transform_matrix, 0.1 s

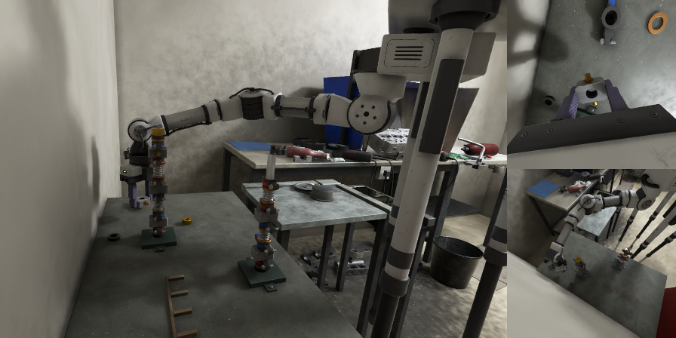R 853 217 825, 0 0 -100, -5 -100 0, 47. Base. Camera 194 814 1167, 41 -88 -25, -90 -44 8
matrix: 0.999 -0.047 0.004 0.853 -0.047 -0.999 0.004 0.217 0.003 -0.004 -1.000 0.825; gripper: 0.047
base: 0.000 0.000 0.000

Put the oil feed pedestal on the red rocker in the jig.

matrix: 0.998 0.065 0.003 0.867 0.065 -0.998 0.004 0.181 0.004 -0.003 -1.000 0.843; gripper: 0.037
